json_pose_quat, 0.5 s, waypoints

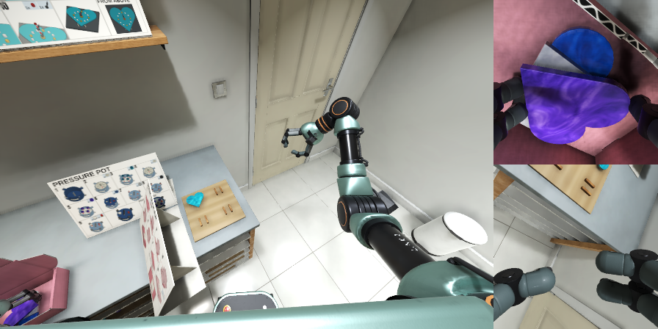R 625 -203 1154, 12 60 -79, 44 68 58, 28, tips 0 -23 130, 12 22 131, -12 23 131. L 170 806 832, 10 19 -98, -89 46 0, 81, tips 0 51 145, 12 -46 146, -12 -47 147. Base. Head -3 48. Camera 133 -5 1620, 67 -3 -75, -5 -100 0
{"right": {"position": [0.625, -0.203, 1.154], "rotation": [0.014, -0.234, -0.917, -0.322], "gripper": 0.028, "thumb": [0.000, -0.023, 0.130], "index": [0.012, 0.022, 0.131], "middle": [-0.012, 0.023, 0.131]}, "left": {"position": [0.170, 0.806, 0.832], "rotation": [0.095, -0.517, 0.849, 0.056], "gripper": 0.081, "thumb": [0.000, 0.051, 0.145], "index": [0.012, -0.046, 0.146], "middle": [-0.012, -0.047, 0.147]}, "base": [0.000, 0.000, 0.000], "head": [-0.051, 0.839]}

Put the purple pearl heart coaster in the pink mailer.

{"right": {"position": [0.624, -0.201, 1.155], "rotation": [0.014, -0.234, -0.918, -0.321]}, "left": {"position": [0.170, 0.808, 0.830], "rotation": [0.095, -0.518, 0.848, 0.059], "gripper": 0.095, "thumb": [0.000, 0.056, 0.145], "index": [0.012, -0.057, 0.146], "middle": [-0.012, -0.056, 0.146]}}
